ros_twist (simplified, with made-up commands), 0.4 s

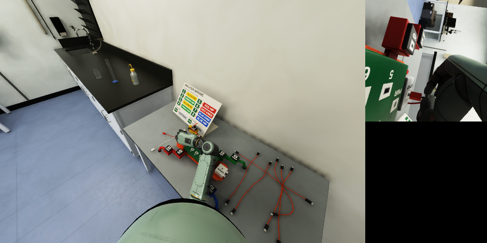R 657 -9 118, 87 4 -48, 0 100 8, 1, tips 22 41 129, 25 69 131, 8 53 90, -13 48 79. Base. Head 0 44. Camera 112 0 772, 72 0 -69, 0 -100 0

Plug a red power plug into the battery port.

twist: {linear: {x: 0.000, y: -0.003, z: -0.024}, angular: {x: 0.00, y: 0.00, z: -0.02}}
gripper: {position: 0.000}
thumb: {thumb_x: 0.000, thumb_y: 0.015, thumb_z: -0.001}
index: {index_x: -0.001, index_y: -0.008, index_z: 0.000}
middle: {middle_x: 0.000, middle_y: 0.000, middle_z: 0.000}
ring: {ring_x: 0.000, ring_y: 0.000, ring_z: 0.000}
cmd_vel: {linear: {x: 0.000, y: 0.000}, angular: {z: 0.000}}
head: {pan: 0.00, tilt: 0.00}
